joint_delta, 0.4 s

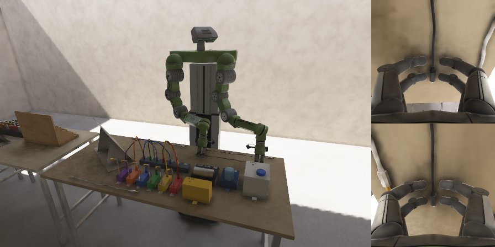R joints -51 -18 48 65 39 -121 88, 315 76 6, 0 -7 -100, 100 8 -1, 21, tips 19 -18 131, 18 19 131, -18 19 131, -18 -19 131. L joints 48 -21 50 66 35 -112 -19, 324 486 7, 1 6 -100, -99 12 0, 21, tips 18 18 131, 18 -19 131, -18 -20 131, -18 19 131. Torso joints 768. Base. Camera 1649 408 827, -88 -30 -38, -31 95 -3

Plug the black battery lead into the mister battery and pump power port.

R499503486499488523489488t500505500i500492500m500492500r500508500 L499504488496491519492488t500496500i500508500m500508500r500491500 B500500500
